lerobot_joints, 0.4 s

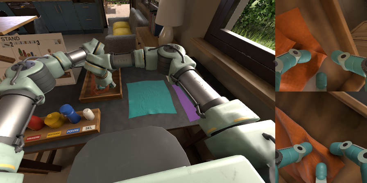R joints 92 0 -96 84 -142 95 57, 575 97 34, 44 5 -90, -90 -2 -44, 32, tips 0 -24 147, 20 12 147, -21 12 146. L joints 90 14 -95 56 -131 74 30, 757 107 35, 53 -1 -85, 85 3 53, 36, tips 0 26 147, 23 -13 147, -23 -13 147. Torso joints 237. Base. Head -10 48. Camera 105 -13 471, 65 -12 -75, -17 -98 0
{"right_j1.pos": 92.4, "right_j2.pos": 0.0, "right_j3.pos": -95.9, "right_j4.pos": 83.8, "right_j5.pos": -141.9, "right_j6.pos": 95.2, "right_j7.pos": 56.9, "right_grip.pos": 22, "right_thumb_x.pos": 0.0, "right_thumb_y.pos": -24.2, "right_thumb_z.pos": 146.8, "right_index_x.pos": 20.3, "right_index_y.pos": 11.6, "right_index_z.pos": 146.5, "right_middle_x.pos": -20.5, "right_middle_y.pos": 11.9, "right_middle_z.pos": 146.4, "left_j1.pos": 89.9, "left_j2.pos": 13.7, "left_j3.pos": -95.0, "left_j4.pos": 56.4, "left_j5.pos": -131.4, "left_j6.pos": 73.8, "left_j7.pos": 30.0, "left_grip.pos": 25, "left_thumb_x.pos": 0.0, "left_thumb_y.pos": 25.9, "left_thumb_z.pos": 146.7, "left_index_x.pos": 22.5, "left_index_y.pos": -13.0, "left_index_z.pos": 147.1, "left_middle_x.pos": -22.8, "left_middle_y.pos": -13.1, "left_middle_z.pos": 147.0, "t1.pos": 237.1, "forward.pos": 0.0, "left.pos": 0.0, "turn_left.pos": 0.0, "pan.pos": -10.0, "tilt.pos": 48.1}

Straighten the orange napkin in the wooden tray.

{"right_j1.pos": 91.9, "right_j2.pos": -0.1, "right_j3.pos": -96.2, "right_j4.pos": 83.7, "right_j5.pos": -142.2, "right_j6.pos": 94.8, "right_j7.pos": 57.2, "right_grip.pos": 22, "right_thumb_x.pos": 0.0, "right_thumb_y.pos": -24.6, "right_thumb_z.pos": 146.8, "right_index_x.pos": 20.5, "right_index_y.pos": 11.9, "right_index_z.pos": 146.6, "right_middle_x.pos": -20.9, "right_middle_y.pos": 12.0, "right_middle_z.pos": 146.5, "left_j1.pos": 89.4, "left_j2.pos": 13.7, "left_j3.pos": -95.0, "left_j4.pos": 56.4, "left_j5.pos": -131.6, "left_j6.pos": 73.4, "left_j7.pos": 30.4, "left_grip.pos": 25, "left_thumb_x.pos": 0.0, "left_thumb_y.pos": 26.0, "left_thumb_z.pos": 146.7, "left_index_x.pos": 22.7, "left_index_y.pos": -13.0, "left_index_z.pos": 147.1, "left_middle_x.pos": -22.8, "left_middle_y.pos": -13.3, "left_middle_z.pos": 147.0, "t1.pos": 237.1, "forward.pos": 0.0, "left.pos": 0.1, "turn_left.pos": 0.0, "pan.pos": -10.1, "tilt.pos": 48.1}
